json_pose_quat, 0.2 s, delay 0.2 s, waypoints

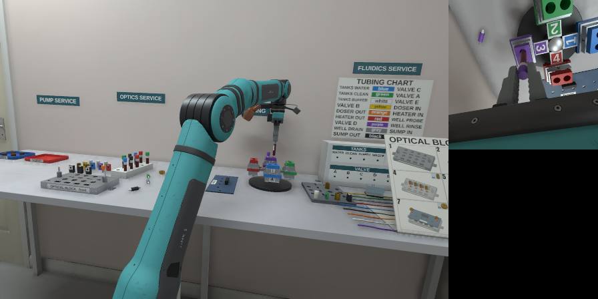R 665 -514 201, 0 0 -100, -96 29 0, 14. Base. Camera -320 -126 312, 97 -15 -17, -14 -99 5
{"arm": {"position": [0.665, -0.514, 0.201], "rotation": [0.002, 0.594, -0.805, 0.000], "gripper": 0.014}, "base": [0.000, 0.000, 0.000]}

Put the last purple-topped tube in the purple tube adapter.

{"arm": {"position": [0.666, -0.513, 0.195], "gripper": 0.011}}
